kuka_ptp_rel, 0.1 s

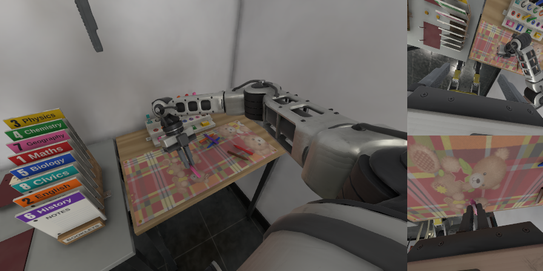R joints 80 33 -94 74 -77 104 -142, 419 -207 42, -52 -6 -85, 9 -100 1, 10. L joints 131 1 -96 55 -53 109 -122, 433 -11 420, 0 0 -100, 0 -100 0, 110. Torso joints 338. Base. Head -36 40. Camera 109 -49 459, 62 -45 -64, -58 -81 0

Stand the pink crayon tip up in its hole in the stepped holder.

R: PTP_REL {A1 2.02, A2 2.72, A3 0.24, A4 3.23, A5 -3.08, A6 -2.39, A7 0.84}
R: GRIP(7.0)
L: PTP_REL {A1 0.00, A2 -0.06, A3 -0.01, A4 -0.12, A5 -0.01, A6 0.04, A7 -0.05}
